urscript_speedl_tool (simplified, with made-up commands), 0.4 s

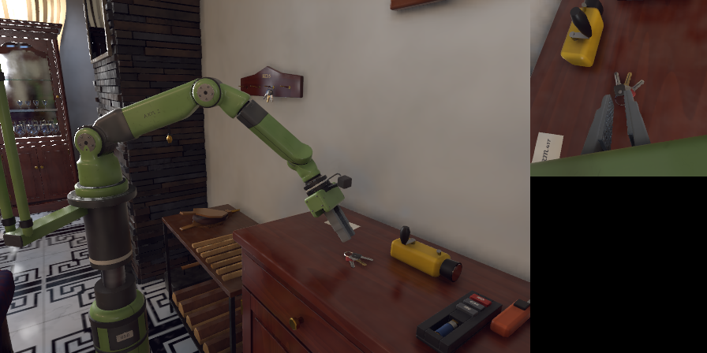R 208 353 719, 51 79 -33, -54 0 -84, 19. Camera 1216, 0 26 96, 100 -1 0

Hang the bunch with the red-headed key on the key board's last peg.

speedl(in_tool([0.030, 0.001, 0.030, 0.00, 0.00, 0.00]), a=5)
rq_move(209)
